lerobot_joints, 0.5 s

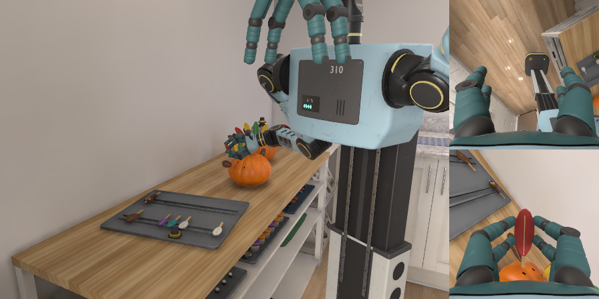R joints -32 -10 101 91 103 -62 -39, -19 -648 211, 69 -65 -33, -29 -66 69, 23, tips 19 -19 130, 19 21 131, -19 20 131, -19 -20 130. L joints 150 39 -126 85 -48 102 -55, 448 239 595, 0 0 -100, 0 -100 0, 112, tips 19 66 131, 19 -66 131, -19 -66 131, -19 66 131. Torso joints 898. Base. Camera 762 583 587, -51 -82 -25, -85 53 -1
{"right_j1.pos": -32.4, "right_j2.pos": -10.1, "right_j3.pos": 100.9, "right_j4.pos": 90.7, "right_j5.pos": 103.0, "right_j6.pos": -62.2, "right_j7.pos": -38.6, "right_grip.pos": 21, "right_thumb_x.pos": 18.6, "right_thumb_y.pos": -18.9, "right_thumb_z.pos": 130.0, "right_index_x.pos": 18.6, "right_index_y.pos": 20.6, "right_index_z.pos": 130.6, "right_middle_x.pos": -18.6, "right_middle_y.pos": 20.2, "right_middle_z.pos": 130.6, "right_ring_x.pos": -18.6, "right_ring_y.pos": -20.4, "right_ring_z.pos": 130.4, "left_j1.pos": 150.3, "left_j2.pos": 39.4, "left_j3.pos": -126.4, "left_j4.pos": 85.2, "left_j5.pos": -47.8, "left_j6.pos": 101.9, "left_j7.pos": -54.6, "left_grip.pos": 100, "left_thumb_x.pos": 18.6, "left_thumb_y.pos": 66.1, "left_thumb_z.pos": 131.0, "left_index_x.pos": 18.6, "left_index_y.pos": -66.1, "left_index_z.pos": 131.0, "left_middle_x.pos": -18.6, "left_middle_y.pos": -66.1, "left_middle_z.pos": 131.0, "left_ring_x.pos": -18.6, "left_ring_y.pos": 66.1, "left_ring_z.pos": 131.0, "t1.pos": 897.7, "forward.pos": 0.0, "left.pos": 0.0, "turn_left.pos": 0.0}

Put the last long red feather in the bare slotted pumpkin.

{"right_j1.pos": -16.1, "right_j2.pos": -5.8, "right_j3.pos": 110.8, "right_j4.pos": 79.0, "right_j5.pos": 115.4, "right_j6.pos": -55.1, "right_j7.pos": -59.0, "right_grip.pos": 8, "right_thumb_x.pos": 18.5, "right_thumb_y.pos": -0.8, "right_thumb_z.pos": 123.0, "right_index_x.pos": 18.6, "right_index_y.pos": -10.3, "right_index_z.pos": 115.6, "right_middle_x.pos": -18.6, "right_middle_y.pos": -11.3, "right_middle_z.pos": 114.9, "right_ring_x.pos": -18.6, "right_ring_y.pos": 10.1, "right_ring_z.pos": 115.2, "left_j1.pos": 150.4, "left_j2.pos": 39.4, "left_j3.pos": -126.4, "left_j4.pos": 85.3, "left_j5.pos": -47.8, "left_j6.pos": 101.9, "left_j7.pos": -54.5, "left_grip.pos": 100, "left_thumb_x.pos": 18.6, "left_thumb_y.pos": 66.1, "left_thumb_z.pos": 131.0, "left_index_x.pos": 18.6, "left_index_y.pos": -66.1, "left_index_z.pos": 131.0, "left_middle_x.pos": -18.6, "left_middle_y.pos": -66.1, "left_middle_z.pos": 131.0, "left_ring_x.pos": -18.6, "left_ring_y.pos": 66.1, "left_ring_z.pos": 131.0, "t1.pos": 897.8, "forward.pos": 0.1, "left.pos": 0.0, "turn_left.pos": 0.0}
